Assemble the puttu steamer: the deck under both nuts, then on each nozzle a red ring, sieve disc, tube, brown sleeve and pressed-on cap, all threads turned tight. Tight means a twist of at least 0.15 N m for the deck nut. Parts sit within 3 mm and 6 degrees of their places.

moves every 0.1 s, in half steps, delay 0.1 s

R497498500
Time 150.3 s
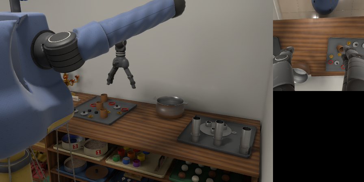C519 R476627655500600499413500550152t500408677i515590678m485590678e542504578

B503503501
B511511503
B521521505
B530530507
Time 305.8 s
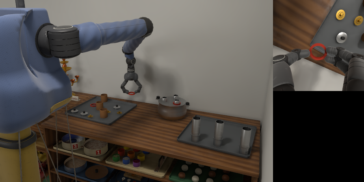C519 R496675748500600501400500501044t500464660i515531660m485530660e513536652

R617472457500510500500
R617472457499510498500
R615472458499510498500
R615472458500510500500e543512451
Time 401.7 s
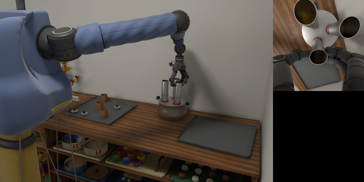C519 R574645696500600500577500564040t500466659i515528660m485529661e551526593

R497502500
R496494498
R498494497
hold
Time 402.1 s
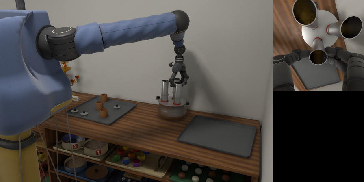C519 R574645696500600500577500564039t500466659i515527660m485528660e551525593

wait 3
Rt500504499i500497499m500496498
Rt500501500i500499500m500499500
R497492500t500499501i500501500m500501500
R497490500t500499503i500503500m500502500
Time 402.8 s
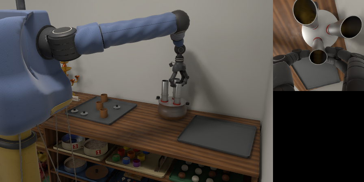C519 R574645696500600500577500564041t500465659i515528660m485529661e551525593

R496488498t500497506i500504500m500503500
R496482498t500494509i500507501m500507502
R496466498t500487515i500517518m500517518
R492448499t500485511i500518517m500518517
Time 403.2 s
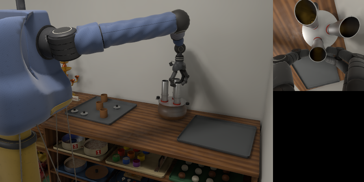C519 R574642696500600500577500564051t500460667i515533661m485534662e551523593

R480428500499498498500t500491507
R462420503499496498500t500496502i500505503m500505503
R438430503498494501500t500500501i500502501e486450505
R415452503498490501500t500501499e486452508
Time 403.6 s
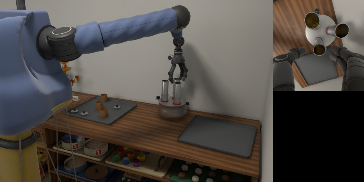C519 R569628696501600501576499565080t500448678i515550678m485550678e549515591

R392478505498486501500t500500499e490474510
R375502505498482501500e495498514
R372522504500480500500e495508521
R372534504500478500500e494514526
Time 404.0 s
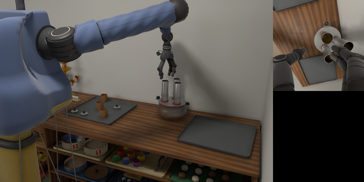C519 R546625697501600500568500573080t500448677i515551678m485551678e548511592

R371546503498478501500e493520535
R372550504500478503500e491522539
R375550505500476503500e487522547
R376550504500476503500e485526551
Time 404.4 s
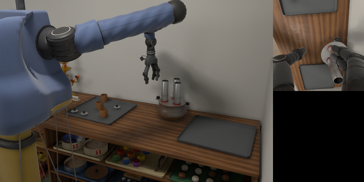C519 R519635698501600500555500583080t500448677i515551678m485551678e545514601

R375552505501476502500e481528556
R378552505500476500500e478530561
R382550505500478500500e479544560
R386548504500480503500
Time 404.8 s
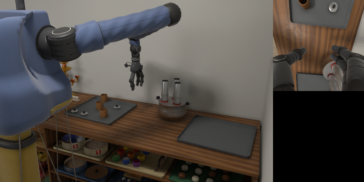C519 R490648699501600499538500593080t500448677i515551678m485551678e540520614

R385550502500480503500
R381552503500480500500e462536573
R376556504500480500500e453538579
R378558505501480502500e451542575
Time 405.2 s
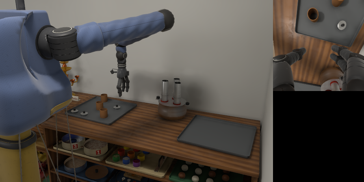C519 R469658699501600499525501597080t500448677i515551678m485551678e531528630

R386564504501484502500e450548571
R395568502501486502500
R415570503501490502500
R438568500500494500500
